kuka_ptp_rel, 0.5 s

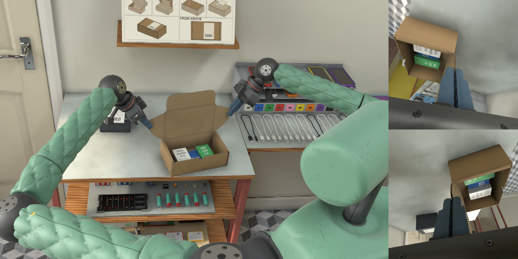R joints 76 47 -73 95 105 -70 -41, 845 -163 151, 2 59 -81, -100 9 3, 2. L joints 71 44 -65 93 102 -76 -44, 851 155 150, 0 -59 -81, 100 4 -3, 2. Torso joints 624. Base. Camera -292 509 1062, 72 -34 -61, -36 -93 8

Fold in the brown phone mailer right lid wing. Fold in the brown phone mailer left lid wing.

R: PTP_REL {A1 1.46, A2 4.32, A3 -3.87, A4 12.40, A5 -19.12, A6 10.60, A7 35.90}
R: GRIP(0.4)
L: PTP_REL {A1 -0.78, A2 4.59, A3 -1.84, A4 12.71, A5 -17.73, A6 10.38, A7 34.01}
L: GRIP(0.0)
